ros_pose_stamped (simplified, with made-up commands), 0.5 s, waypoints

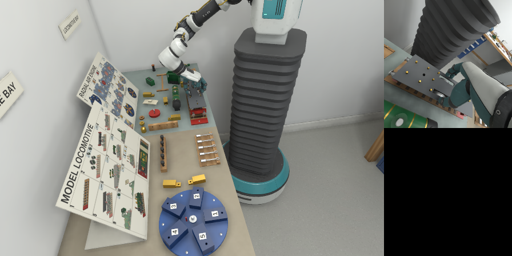R 257 -311 942, 0 1 -100, -50 87 0, 61, tips 14 10 125, 24 84 125, 7 87 126, -10 43 56, -21 42 51. Base. Camera 1118 95 1553, -66 -34 -67, -39 92 -8
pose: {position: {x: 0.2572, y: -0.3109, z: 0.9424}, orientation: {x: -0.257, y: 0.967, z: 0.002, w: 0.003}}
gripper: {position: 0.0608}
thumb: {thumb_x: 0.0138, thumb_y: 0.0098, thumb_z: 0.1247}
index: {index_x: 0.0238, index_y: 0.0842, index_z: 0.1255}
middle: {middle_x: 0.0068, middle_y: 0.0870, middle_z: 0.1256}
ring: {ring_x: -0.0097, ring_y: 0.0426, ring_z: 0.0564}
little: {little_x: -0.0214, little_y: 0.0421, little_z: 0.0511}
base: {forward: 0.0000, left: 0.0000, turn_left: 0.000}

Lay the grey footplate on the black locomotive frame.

pose: {position: {x: 0.2554, y: -0.3117, z: 0.9344}, orientation: {x: -0.252, y: 0.968, z: 0.006, w: 0.006}}
gripper: {position: 0.0460}
thumb: {thumb_x: 0.0168, thumb_y: 0.0329, thumb_z: 0.1217}
index: {index_x: 0.0232, index_y: 0.0736, index_z: 0.1246}
middle: {middle_x: 0.0060, middle_y: 0.0732, middle_z: 0.1234}
ring: {ring_x: -0.0098, ring_y: 0.0427, ring_z: 0.0564}
little: {little_x: -0.0211, little_y: 0.0422, little_z: 0.0510}
base: {forward: 0.0004, left: 0.0002, turn_left: -0.001}
